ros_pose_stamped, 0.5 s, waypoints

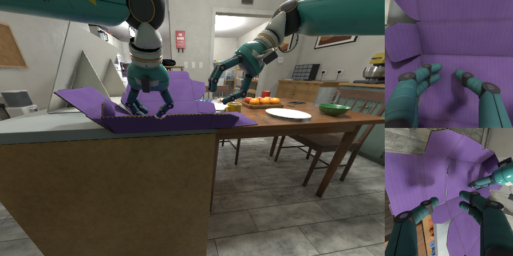R 550 -161 205, 3 66 -75, -6 75 66, 39, tips 0 -29 146, 12 28 146, -12 28 147. L 568 36 151, 49 9 -87, -4 -99 -13, 25, tips 0 20 144, 12 -21 146, -12 -24 145. Base. Camera 193 -16 253, 91 -16 -38, -17 -98 0
right_pose: {position: {x: 0.5502, y: -0.1607, z: 0.2053}, orientation: {x: -0.021, y: 0.934, z: 0.355, w: 0.025}}
right_gripper: {position: 0.0392}
right_thumb: {thumb_x: 0.0000, thumb_y: -0.0287, thumb_z: 0.1456}
right_index: {index_x: 0.0115, index_y: 0.0277, index_z: 0.1465}
right_middle: {middle_x: -0.0115, middle_y: 0.0276, middle_z: 0.1466}
left_pose: {position: {x: 0.5682, y: 0.0362, z: 0.1512}, orientation: {x: -0.965, y: 0.036, z: -0.253, w: 0.056}}
left_gripper: {position: 0.0253}
left_thumb: {thumb_x: 0.0000, thumb_y: 0.0199, thumb_z: 0.1437}
left_index: {index_x: 0.0115, index_y: -0.0208, index_z: 0.1458}
left_middle: {middle_x: -0.0115, middle_y: -0.0243, middle_z: 0.1455}
base: {forward: 0.0000, left: 0.0000, turn_left: 0.000}

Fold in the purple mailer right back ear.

right_pose: {position: {x: 0.6140, y: -0.1767, z: 0.1867}, orientation: {x: -0.103, y: 0.917, z: 0.369, w: 0.109}}
right_gripper: {position: 0.0394}
right_thumb: {thumb_x: 0.0000, thumb_y: -0.0290, thumb_z: 0.1456}
right_index: {index_x: 0.0115, index_y: 0.0275, index_z: 0.1465}
right_middle: {middle_x: -0.0115, middle_y: 0.0279, middle_z: 0.1467}
left_pose: {position: {x: 0.5674, y: 0.0382, z: 0.1352}, orientation: {x: -0.967, y: 0.035, z: -0.245, w: 0.055}}
left_gripper: {position: 0.0295}
left_thumb: {thumb_x: 0.0000, thumb_y: 0.0231, thumb_z: 0.1456}
left_index: {index_x: 0.0115, index_y: -0.0227, index_z: 0.1465}
left_middle: {middle_x: -0.0115, middle_y: -0.0225, middle_z: 0.1465}
